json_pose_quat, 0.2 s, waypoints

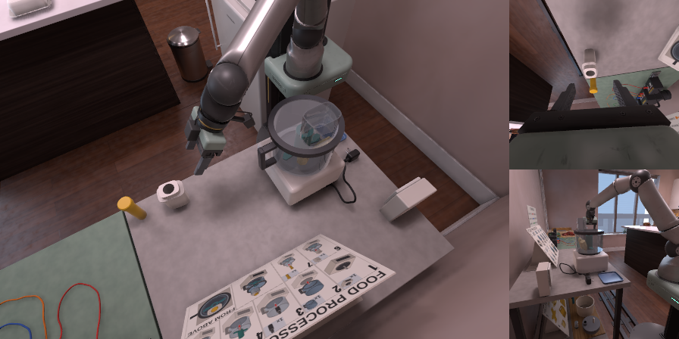R 361 -567 222, -6 -53 -84, 99 -12 0, 72. Base. Camera 736 -564 747, -45 19 -87, 48 88 -6
{"arm": {"position": [0.361, -0.567, 0.222], "rotation": [0.185, 0.718, 0.637, -0.208], "gripper": 0.072}, "base": [0.000, 0.000, 0.000]}

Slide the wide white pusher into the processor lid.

{"arm": {"position": [0.347, -0.603, 0.190], "rotation": [0.192, 0.720, 0.633, -0.212]}}
